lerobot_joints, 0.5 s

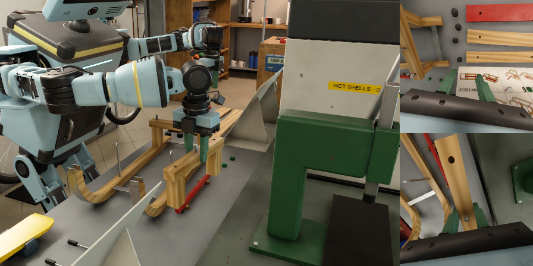R joints 117 28 -88 60 -88 95 -50, 636 -244 1029, 1 1 -100, 99 -14 1, 31. L joints 117 64 -82 111 97 -101 33, 449 338 1052, 0 0 -100, 24 97 0, 45. Torso joints 443. Base. Camera 973 -1022 1436, -36 85 -38, 92 39 1
{"right_j1.pos": 117.1, "right_j2.pos": 28.0, "right_j3.pos": -87.8, "right_j4.pos": 59.8, "right_j5.pos": -88.4, "right_j6.pos": 95.3, "right_j7.pos": -49.7, "right_grip.pos": 29, "left_j1.pos": 117.4, "left_j2.pos": 64.4, "left_j3.pos": -81.9, "left_j4.pos": 110.6, "left_j5.pos": 96.7, "left_j6.pos": -100.8, "left_j7.pos": 33.3, "left_grip.pos": 41, "t1.pos": 443.1, "forward.pos": 0.0, "left.pos": 0.0, "turn_left.pos": 0.0}

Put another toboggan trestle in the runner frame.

{"right_j1.pos": 122.9, "right_j2.pos": 27.9, "right_j3.pos": -85.8, "right_j4.pos": 62.4, "right_j5.pos": -85.9, "right_j6.pos": 101.7, "right_j7.pos": -30.2, "right_grip.pos": 0, "left_j1.pos": 117.3, "left_j2.pos": 64.4, "left_j3.pos": -81.9, "left_j4.pos": 110.6, "left_j5.pos": 96.7, "left_j6.pos": -100.8, "left_j7.pos": 33.3, "left_grip.pos": 41, "t1.pos": 443.1, "forward.pos": 0.0, "left.pos": 0.0, "turn_left.pos": 0.0}
